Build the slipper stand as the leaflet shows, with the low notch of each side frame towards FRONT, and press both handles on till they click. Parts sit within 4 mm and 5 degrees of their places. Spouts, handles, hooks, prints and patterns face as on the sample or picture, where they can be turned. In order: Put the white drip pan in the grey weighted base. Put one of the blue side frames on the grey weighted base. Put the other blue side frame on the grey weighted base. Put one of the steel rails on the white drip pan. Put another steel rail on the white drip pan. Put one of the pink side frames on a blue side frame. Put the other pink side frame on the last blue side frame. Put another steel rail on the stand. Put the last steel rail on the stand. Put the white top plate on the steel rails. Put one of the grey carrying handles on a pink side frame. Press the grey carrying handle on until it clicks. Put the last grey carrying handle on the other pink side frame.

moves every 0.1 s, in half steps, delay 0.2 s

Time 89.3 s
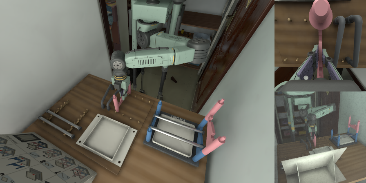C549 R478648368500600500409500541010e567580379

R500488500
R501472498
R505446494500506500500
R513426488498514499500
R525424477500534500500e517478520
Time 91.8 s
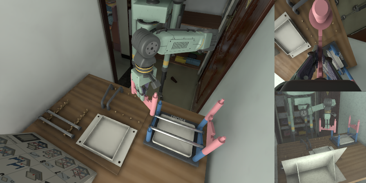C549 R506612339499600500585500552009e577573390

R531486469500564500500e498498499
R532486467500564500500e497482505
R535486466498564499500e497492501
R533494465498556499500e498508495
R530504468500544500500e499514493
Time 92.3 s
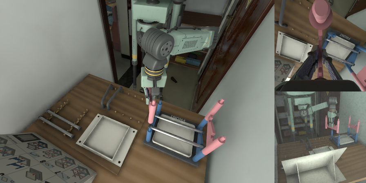C549 R514608331500600500600500495009e577570391

R519514480500528500500
R509518491498514499500
R504514497
R501508498
hold
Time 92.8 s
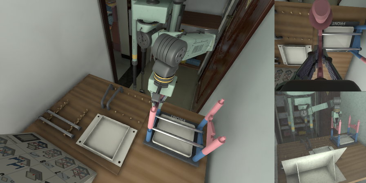C549 R520610324500600500592500461009e578574390

hold
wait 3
R499502502
R501504503
R502508501
R500510500
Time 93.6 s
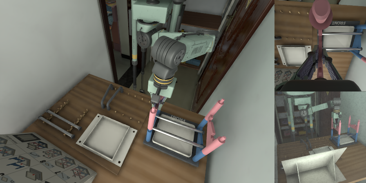C549 R520611324500600499592500461009e578574390

R500510500
R500510500
R500510500
R500512500
R500512500
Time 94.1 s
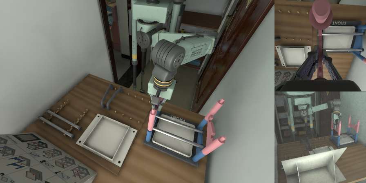C549 R521614324500600500592500462009e578576390

R500512500
R500514500
R500514500
R500512500
R500512500
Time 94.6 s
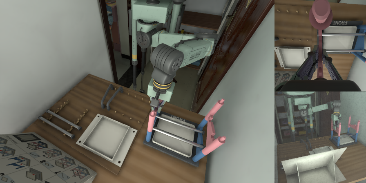C549 R521617324500600500592500461009e579578390

R500512500
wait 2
R500506500e503496504
R500502500500500500513
R500500500
hold
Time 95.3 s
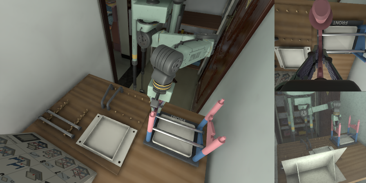C549 R521617324500600500592500461009e579577390

hold
hold
hold
R500498500
R500488500
R500472500
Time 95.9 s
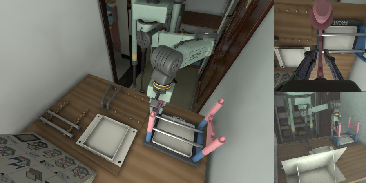C549 R521617324500600500592500461022e579577390

R496454500
R488444501500498500507e482468496
R462454504500492500500e474466489
R433470504500484500500e462472477
R406492504500476500500e451480464
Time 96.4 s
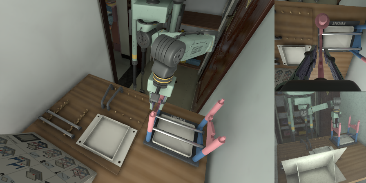C549 R520608324500600500593500462023e577573389

R394510505500470500500e445486462
R391520508500464500500e441488462
R391528508500460500500e439494461
R390532505499458502500e436496462
R394532507499458502500e433496464
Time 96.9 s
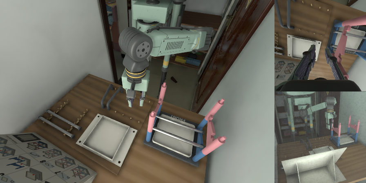C549 R493607326501600500599499489029e560567378

R395532508500456500500e429498467
R394534507499454502500e426498470
R392536506499452502500e420502471
R394536507499452502500e418508472
R394536505499452502500e413506477
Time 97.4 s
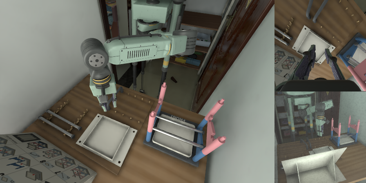C549 R466615327501600500597499525029e544566371

R396536506499452502500e413508481
R396536506499456502500e411514485
R394538507499458502500e405518488
R394540507499458502500e403522494
R398540507499462502500e404524499
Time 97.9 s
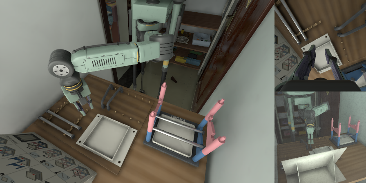C549 R435626329500600500574500567029e515570364

R396544506499466502500e397528504
R399548505497470501500e401532511
R411550504497476501500e408534514
R426550505499482502500
R456542503499490502500
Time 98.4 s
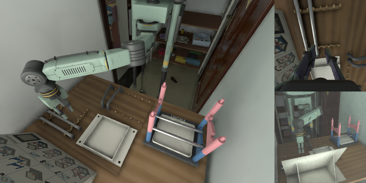C549 R410637331500600500551500586029e493576365

R482532500
R496516498
R498506499500500500500
hold
hold
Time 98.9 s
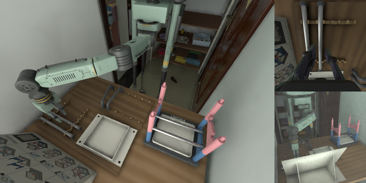C549 R399646331500600500543500590029e482582367

hold
R500508500
R500518500
R502536501
R500544500
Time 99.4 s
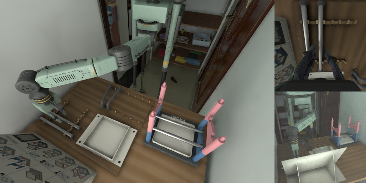C549 R399648332500600500543500590029e481584367

R500538500
R499526502e500506500
R500512500
hold
hold
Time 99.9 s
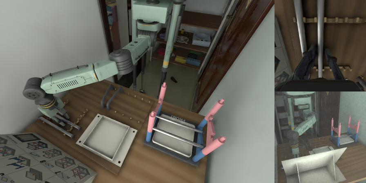C549 R399657332500600500543500590029e481587367

R500500500500500500471
hold
hold
hold
hold
hold
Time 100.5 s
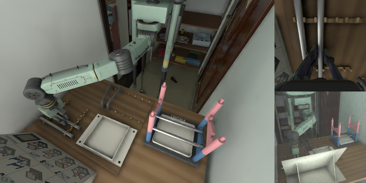C549 R399656332500600500543500590015e481587367

hold
hold
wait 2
R500486500
R502470501
R504442500
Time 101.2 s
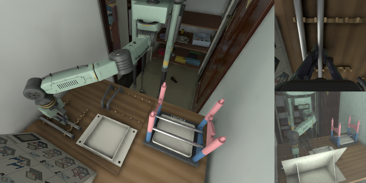C549 R399657332500600500543500590014e481587367

R512420499
R526402497e526446502
R544402497e543442499
R563408496e560444496
R576420496502498501500e572452494
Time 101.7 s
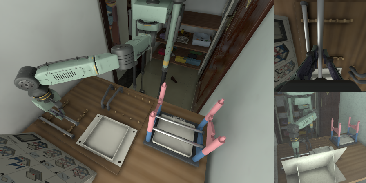C549 R401640331500600499543500590014e485579367

R589428493e585456496
R595438494e588462499
R600448492
R605456492e592490499
R609462492501498498500e595498503
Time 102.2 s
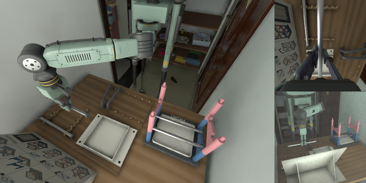C549 R422619330499600499543501590014e505566366

R609468492e591492510
R609474492e590488516
R612476491e589490522
R611480493503498499500e585492527
R611484493e583496530
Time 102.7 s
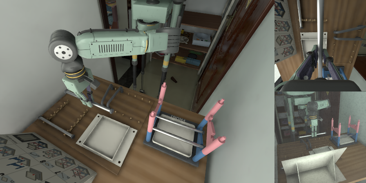C549 R451609328499600499542501591014e531562369

R614484492e581496534
R612488491e576500536
R612488491501498498500e572502538
R611490493e568506538
R614490492500498500500e566506542
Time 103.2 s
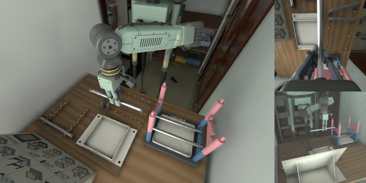C549 R481604326499600500541500591014e554561377

R614492492e561506544
R611494493e556508544
R614498492501498498500e551510541
R614500492e545506540
R610504490e538500544
